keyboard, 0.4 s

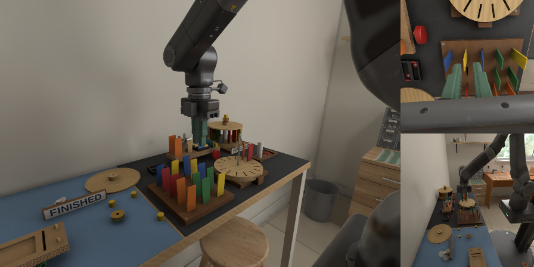R -2 180 556, 0 100 1, 68 0 -73, 16. Base. Camera 1117, 0 28 96, 100 0 0

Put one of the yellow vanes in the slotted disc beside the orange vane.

> a12 f28 s9 e3 z3
